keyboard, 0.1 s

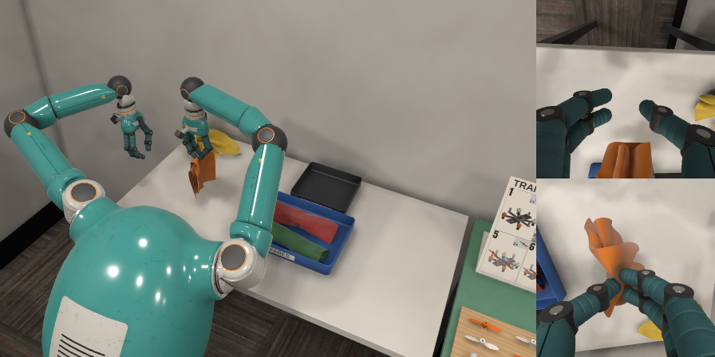R -174 981 1300, 2 100 4, -84 -1 55, 0, tips 0 -14 145, 12 1 146, -12 3 146. L -364 1034 1374, 22 97 -7, 43 -4 90, 28, tips 0 23 146, 12 -22 146, -12 -22 146. Base. Camera 1163, 3 64 77, 100 -5 0

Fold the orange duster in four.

R> d1 r4 e3 L> d2 r1 k1 l1 x1
